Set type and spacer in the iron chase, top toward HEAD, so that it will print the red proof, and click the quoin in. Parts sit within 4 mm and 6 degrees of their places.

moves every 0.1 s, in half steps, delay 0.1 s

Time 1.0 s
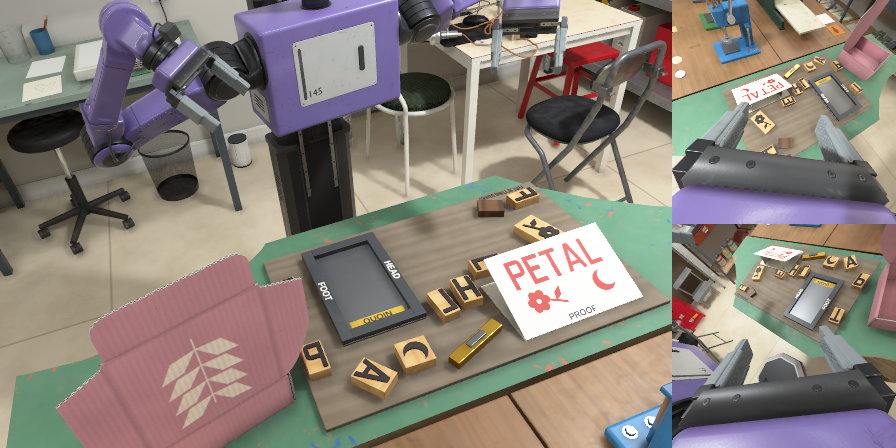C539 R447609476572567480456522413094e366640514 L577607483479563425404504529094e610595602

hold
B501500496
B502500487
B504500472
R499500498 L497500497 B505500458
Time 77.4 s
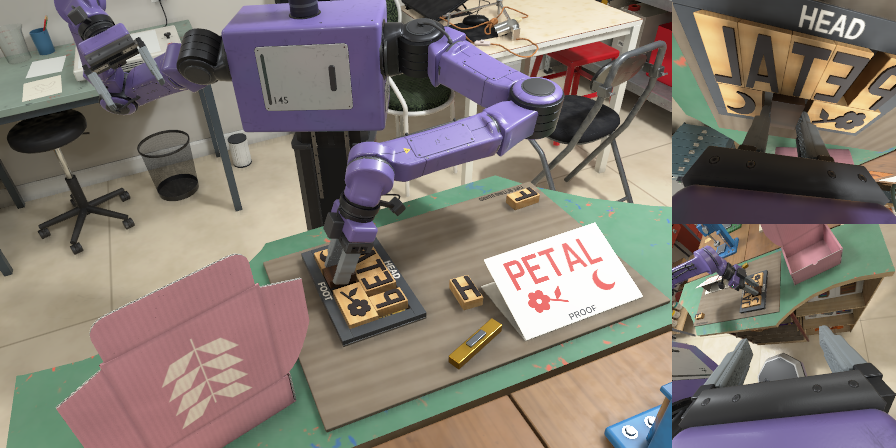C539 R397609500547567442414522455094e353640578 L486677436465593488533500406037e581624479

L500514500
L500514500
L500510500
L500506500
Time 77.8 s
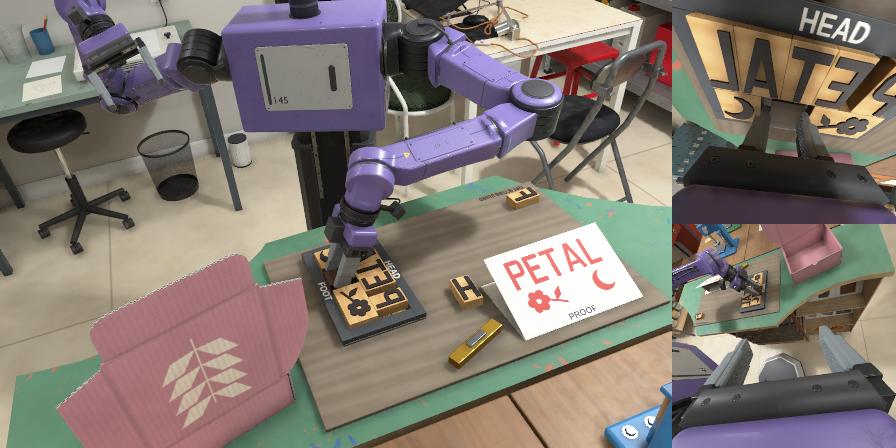C539 R397609500547567442414522455094e353640578 L486679436465593488533500406037e581625479

L500504500
hold
hold
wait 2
L500500503
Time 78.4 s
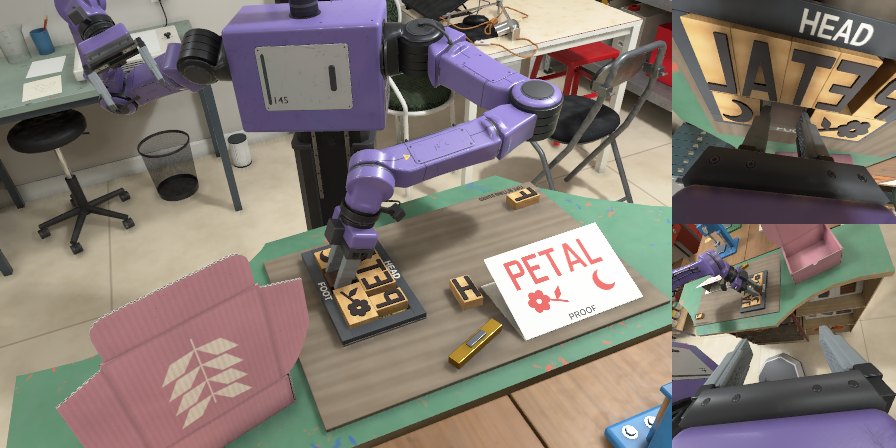C539 R397609500547567442414522455094e353640578 L486680436465593488533500406037e581625479

hold
hold
hold
L498500501500502500510
L498500501500502500503
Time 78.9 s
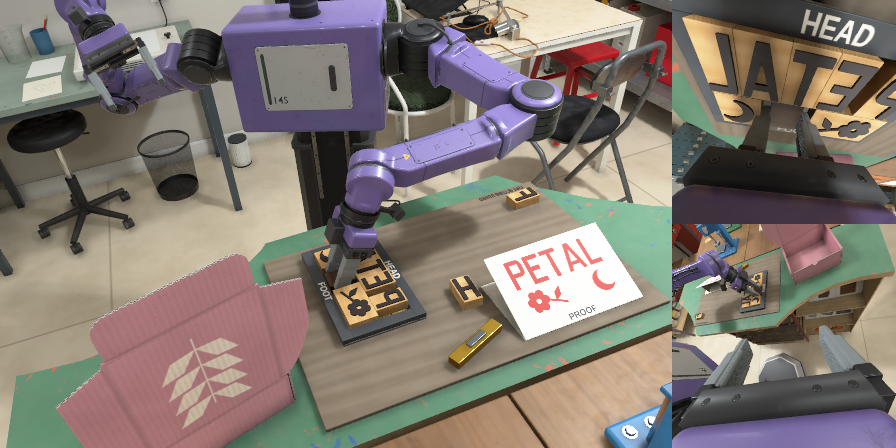C539 R397609500547567442414522455094e353640578 L486680436465593488533500406037e581625479

hold
L500500500
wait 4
L500488500
L500474500
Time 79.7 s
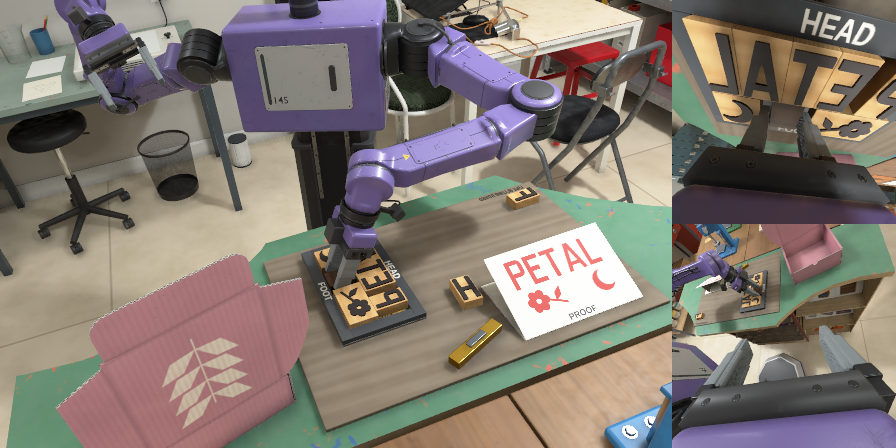C539 R397609500547567442414522455094e353640578 L486680436465593488532500405040e581625479

L500458500e502488499
L503450497499500498500e502486499
L517448486491506495500
L536452471481514487513
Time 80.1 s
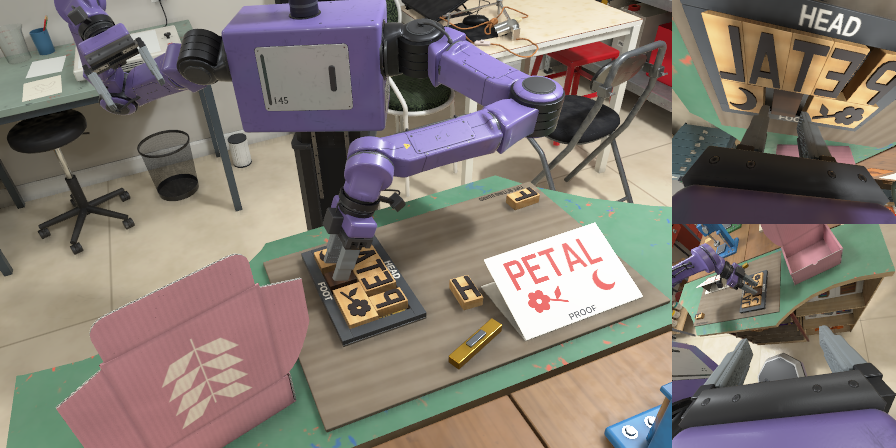C539 R397609500547567442414522455094e353640578 L487673436465593487533499405040e581623479

L560464451468526477500
L581472434462536469500
L593482424458544462500e522494518
L597488423463546458500
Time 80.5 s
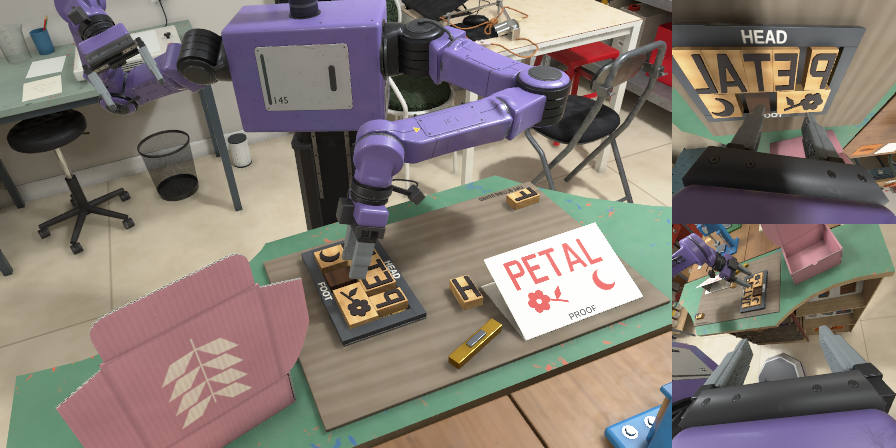C539 R397609500547567442414522455094e353640578 L497667427475593475515478404053e584619481

L597496426472550456500
L597500426482554455500
L597504429494558458500e500500500
L597508432508560462500e491502492
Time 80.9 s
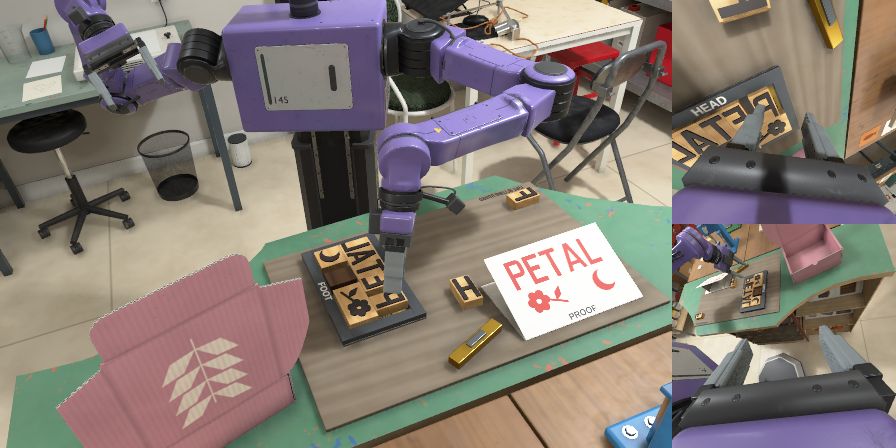C539 R397609500547567442414522455094e353640578 L514666414489593466478464409053e587618483

L595514436522560470500e482502484
L593516437531558475500e469500474
L590522442536554481500e455506467
L584522445535548487500
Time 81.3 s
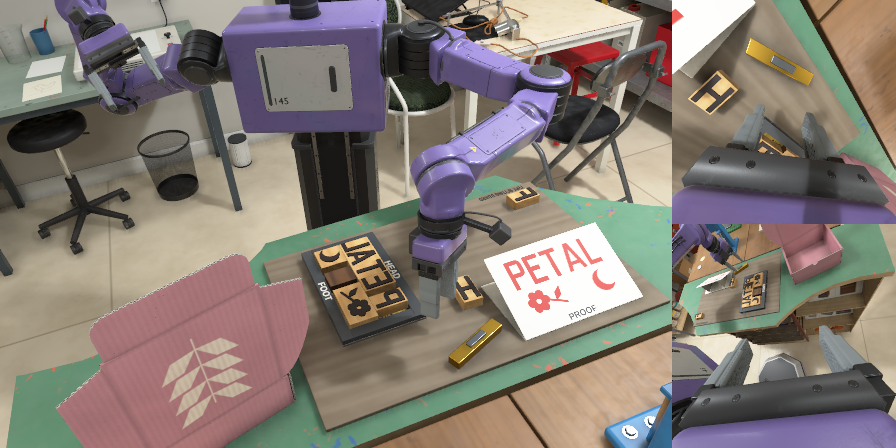C539 R397609500547567442414522455094e352640578 L530668403497598481442482420053e584618481

L569526454531538490500
L553526467523528494500
L529518482513516497500
hold
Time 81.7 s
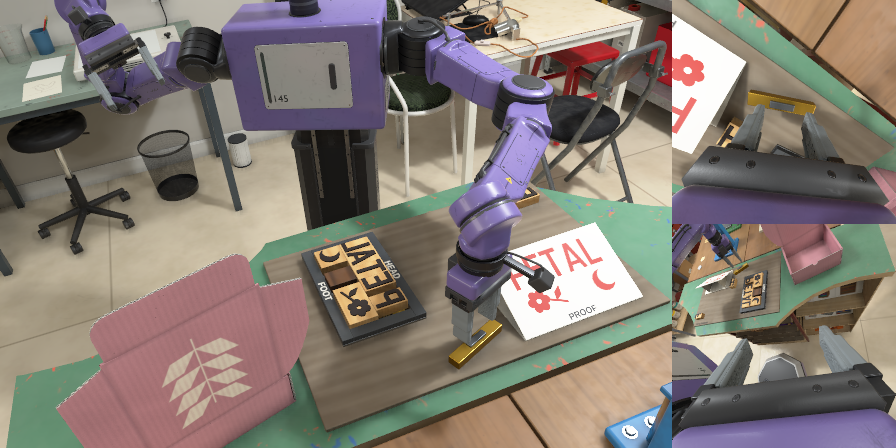C539 R397609500547566442414522455094e353640579 L541672396499600498426498433053e575619474

hold
hold
hold
L502512499
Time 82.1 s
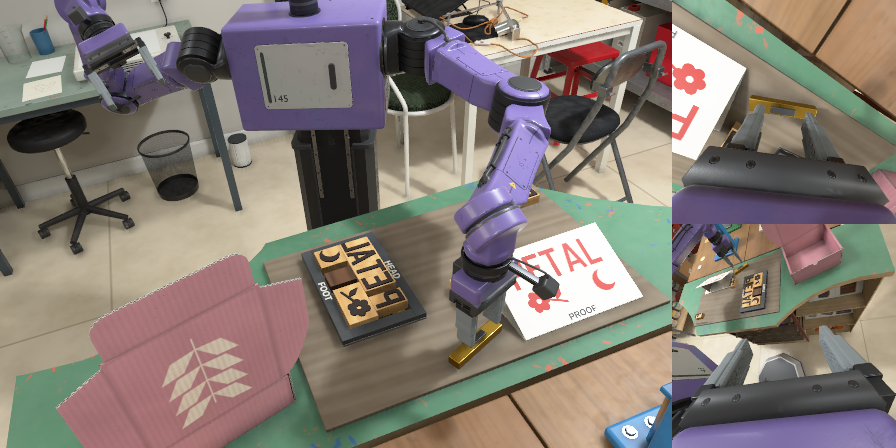C539 R397609501547567442414522455094e353640579 L543673395500600500424500435053e573620473

L503526500
L503534500499500498500
L503532500
L500524500
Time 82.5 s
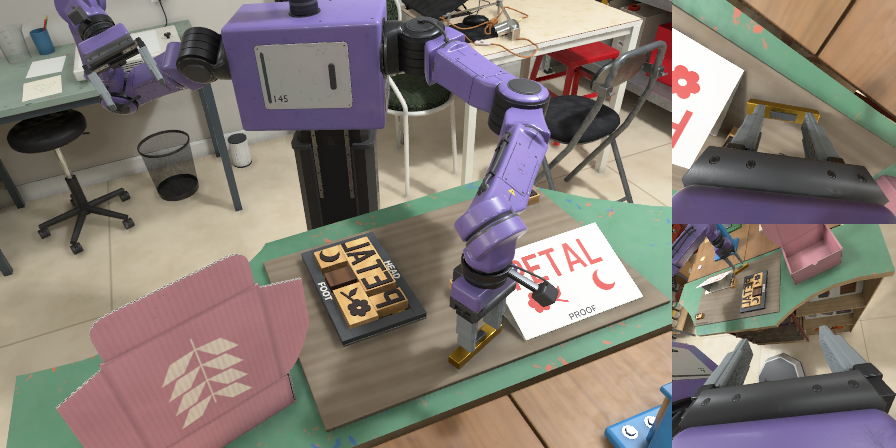C539 R397609500547567442414522455094e353640579 L543677395500600500424500435053e573621473

L500516500
hold
L500504500
hold
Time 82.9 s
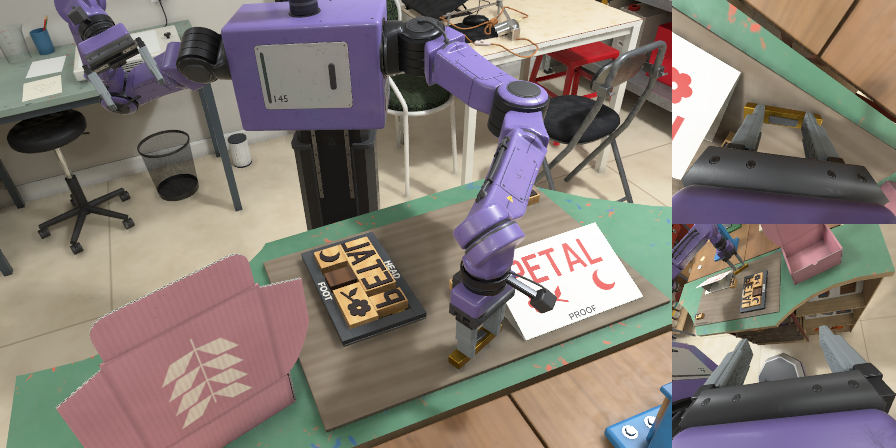C539 R397609500547567442414522455094e353640579 L543680395501600500424500435053e573622474

L500500500500500500476
hold
hold
hold
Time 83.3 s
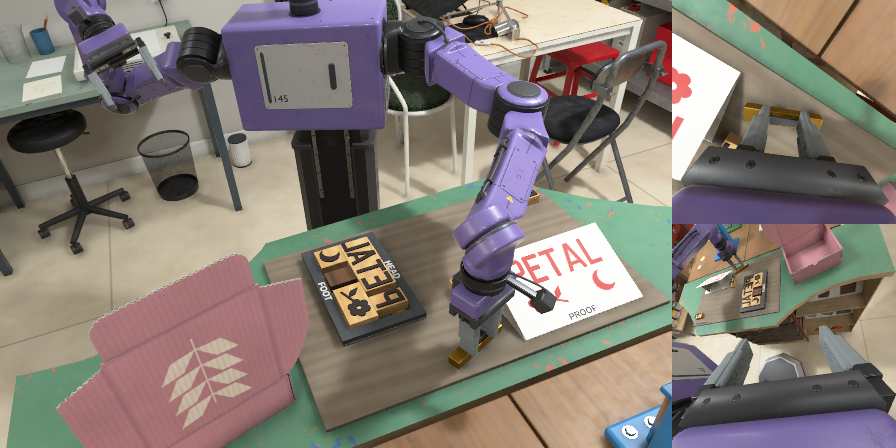C539 R397609500547567442414522455094e353640579 L543680395500600500424500435039e573622474

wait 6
L500484500
L498468501498500501500e506494501
L488450502491506502500e519492510
L473440504481512502500
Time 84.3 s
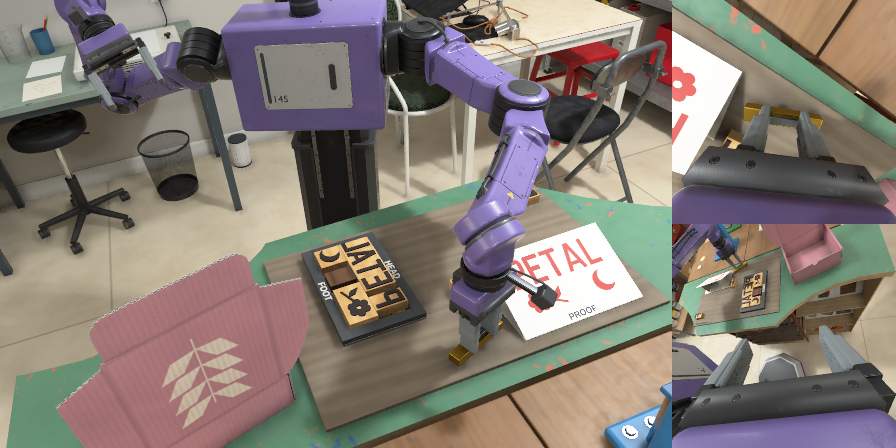C539 R397609500547567442414522455094e353640579 L543677395500600499424500435039e573621474

L442440511470520501500
L414448518466526499500
L390464530476532499500
L381482535493534495500e475498485
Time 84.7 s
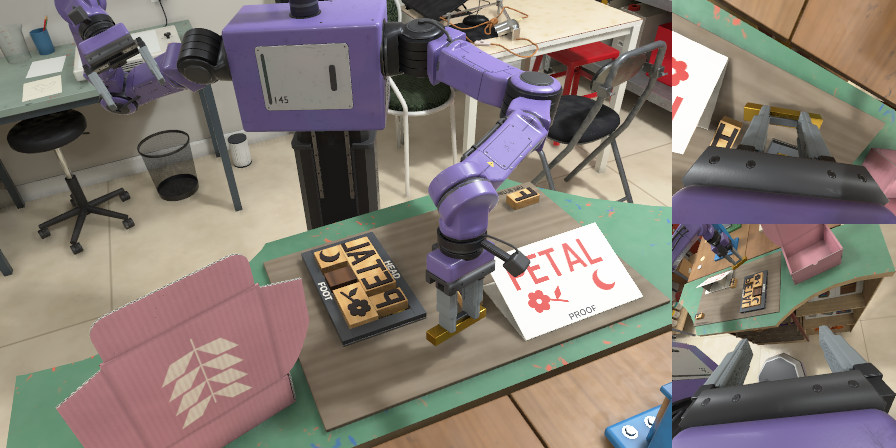C539 R397609500547567442414522455094e353640578 L533668397499598482417489446039e579619477

L384500541516532495500e441504466
L391512540529530494500
L413520535532522495500
L436522526526516497500
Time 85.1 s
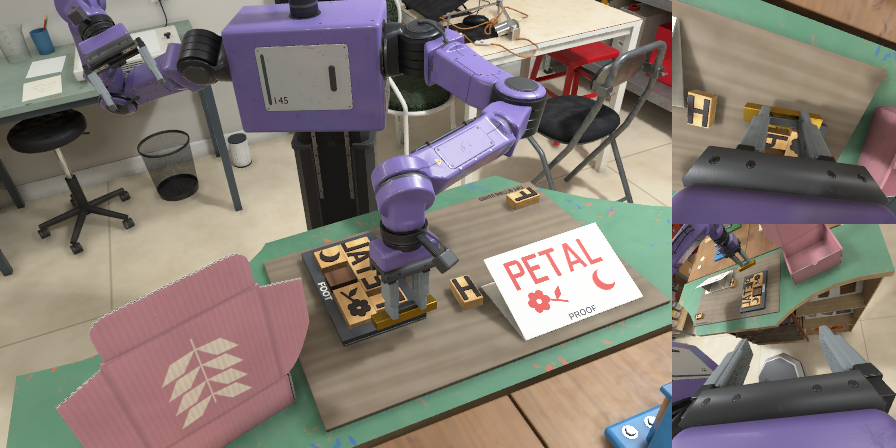C539 R397609500547567442414522455094e353640578 L513668404499600491408496462039e571619472

L464514516514508499500
hold
hold
L501500502500500500500
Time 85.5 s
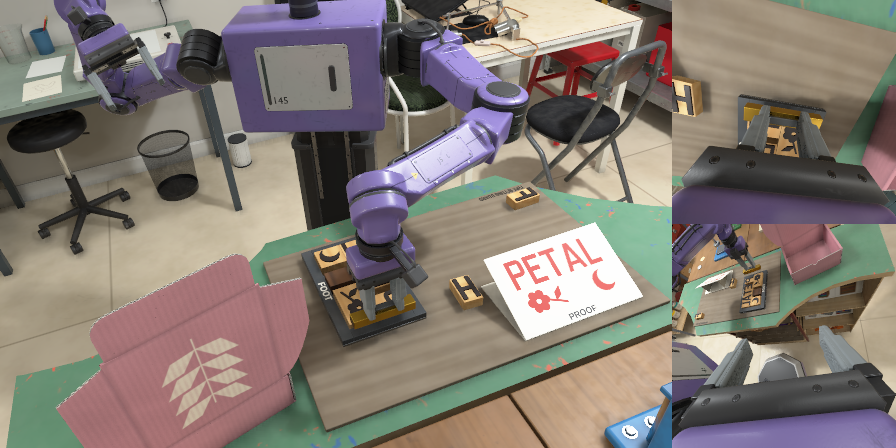C539 R397609500547567442414522455094e353640578 L507670406500600500406500467039e563619469

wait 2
L500498500
L500506500
L500518500
L500528500
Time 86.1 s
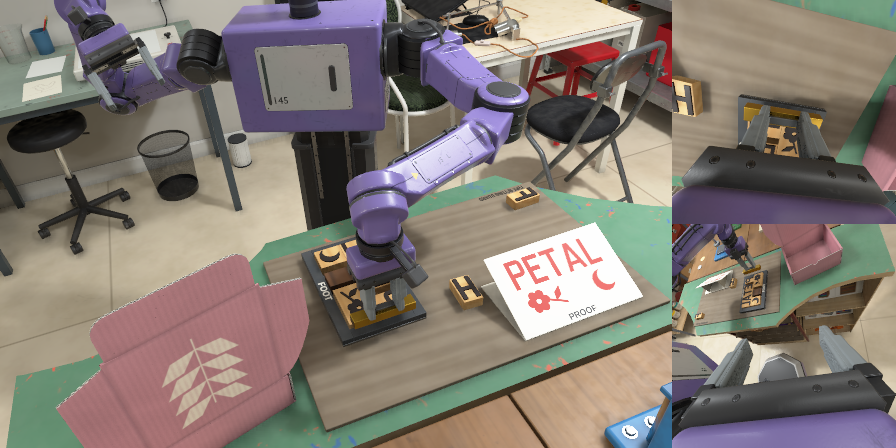C539 R397609500547567442414522455094e353640578 L507670406500600500406500467039e563619469

L500528500
L498520504
L496510514
L494502521
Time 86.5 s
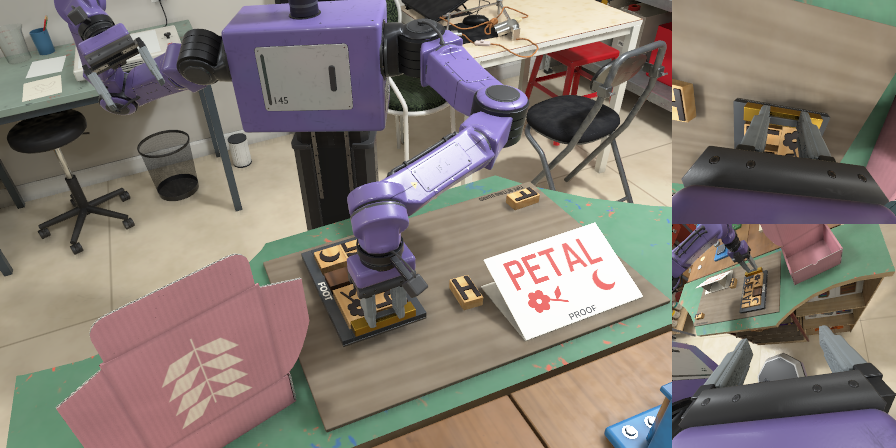C539 R397609500547567442414522455094e353640578 L507675406500600500406500467039e563621469

L492498525e512504506
L492498525e507508502
L492498525503500500500e509506505
L495498519
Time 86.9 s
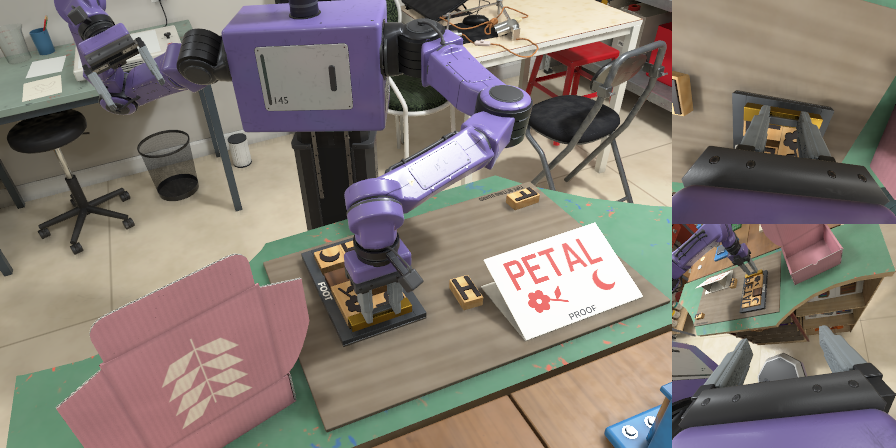C539 R397609500547567442414522455094e353640578 L505676410500600499406500467039e565621470

L494500512
L498504504
L498510501
L500512500
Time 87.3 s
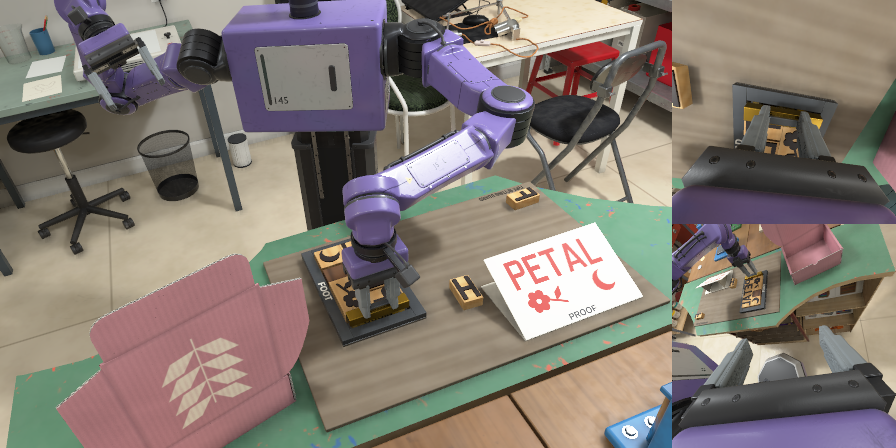C539 R397609500547567442414522455094e353640578 L504676412500600500406500467039e565622470

L500514500
L501510502
hold
hold
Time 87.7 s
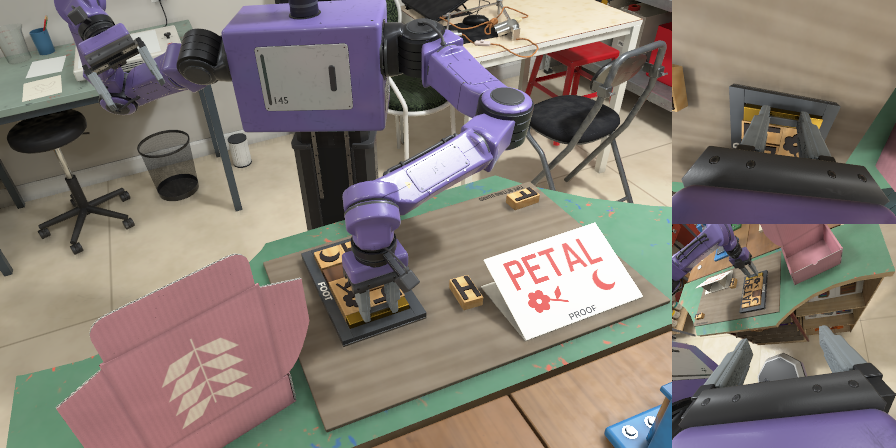C539 R397609500547567442414522455094e353640578 L504678412500600501406500467039e565623470

L500500500
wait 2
L500504500
L500512500
L500518500
L500522500
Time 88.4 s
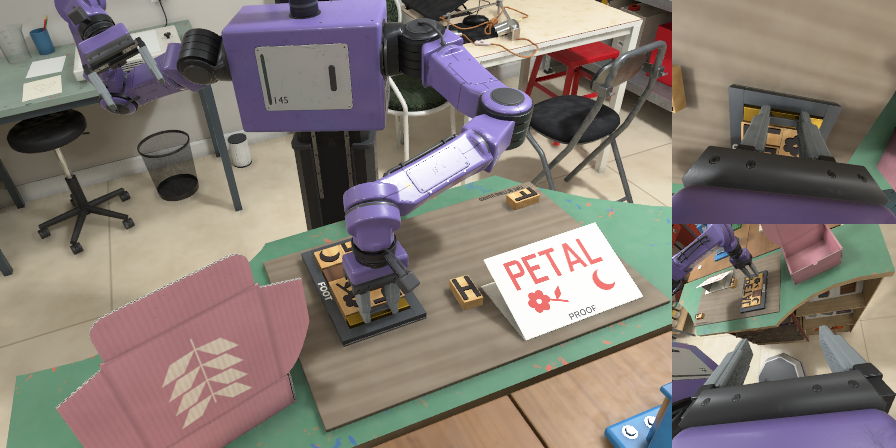C539 R397609501547566442414522455094e353640578 L505679412500600500406500467039e565623470

L500526500
L500528500
hold
hold
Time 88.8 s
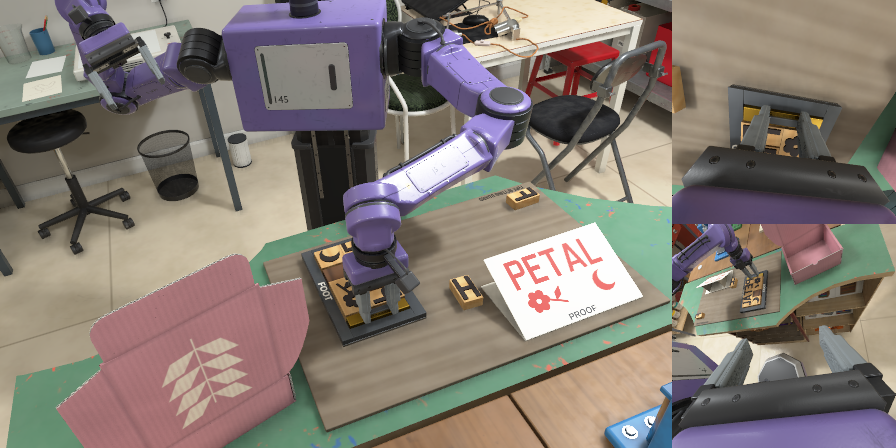C539 R397609501547566442414522455094e353640578 L505679412500600500406500467039e565623470

L500518500
L500510500
L500502500
L500496500
L500494500
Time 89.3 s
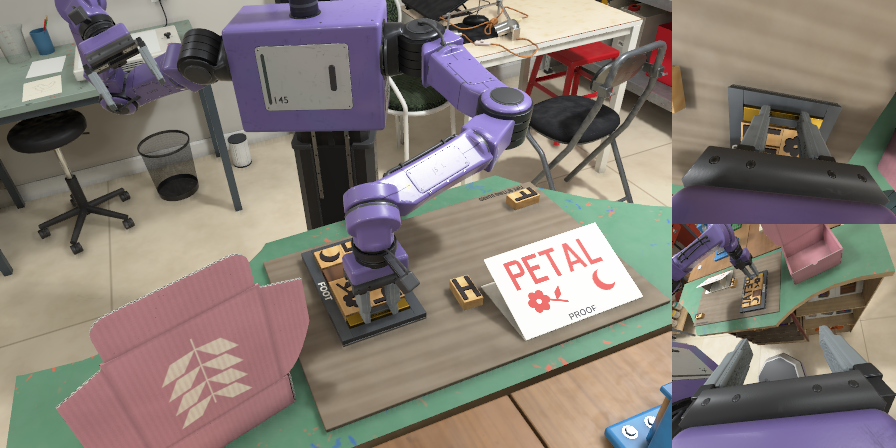C539 R397609501547566442414522455094e353640578 L505679412500600500406500467039e565623470

L500492500
hold
hold
L500492500500500500510
L500492500500500500507
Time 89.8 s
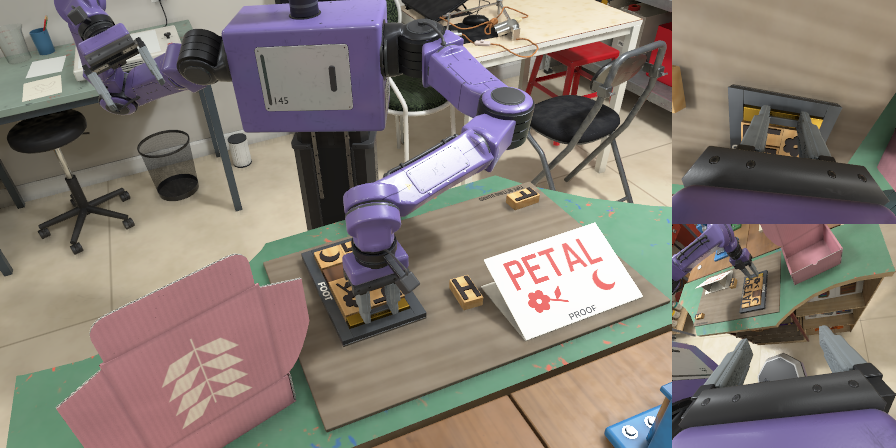C539 R397609500547567442414522455094e353640578 L505679412500600500406500467039e566622470

hold
hold
hold
hold
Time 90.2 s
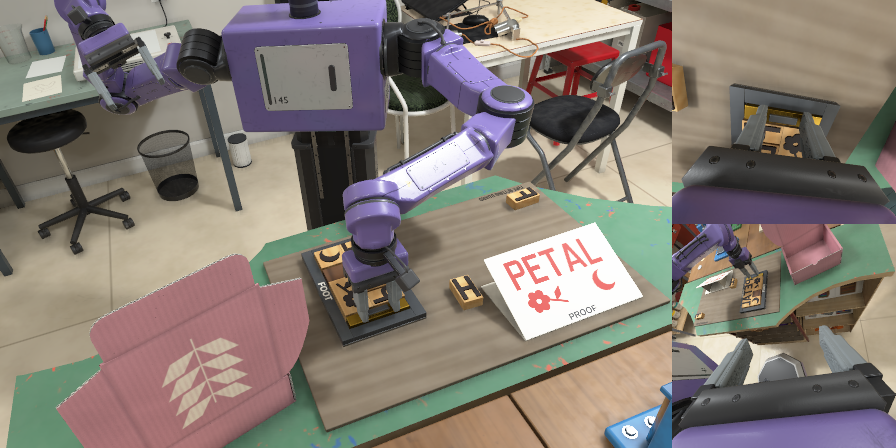C539 R397609501547566442414522455094e353640578 L504678412500600500406500467046e565622470

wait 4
L500502500
hold
hold
L500486500
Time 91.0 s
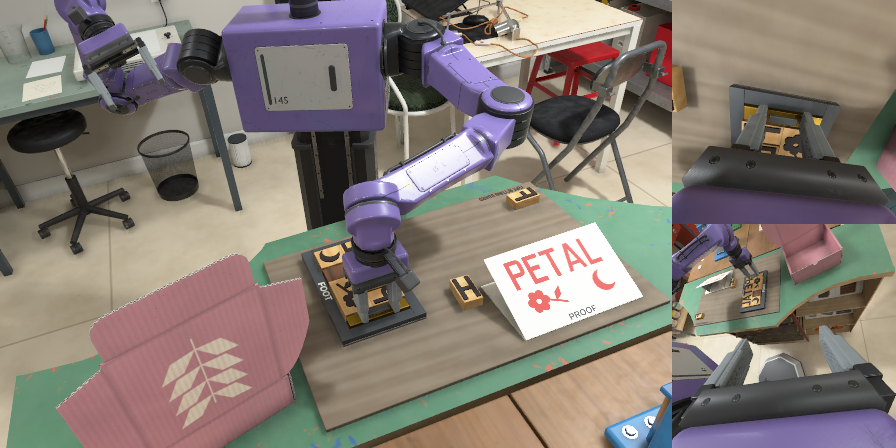C539 R397609500547567442414522455094e353640578 L505678412500600500406500467046e565622470

L500470500498500501500e503494500
L500448500491500502500
L500434500483500504524
L500412500472500507500
